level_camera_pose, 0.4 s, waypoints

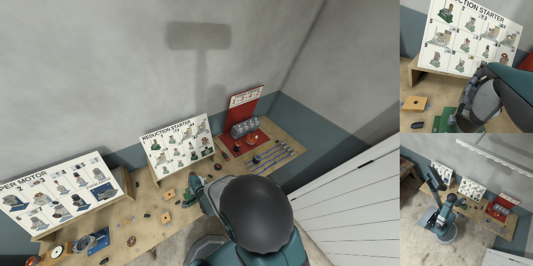R -57 745 243, -36 93 6, -6 -9 99, 1, tips 16 36 105, 19 58 108, 6 45 64. Base. Head 62 50. Camera 961, 0 77 64, 100 0 0
R486686311464593506494491599001t500500500i500500500m500500500 B500500500 E500500

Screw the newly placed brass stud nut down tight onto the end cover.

R486686311475597504481491598006t501496501i499505500m500499505
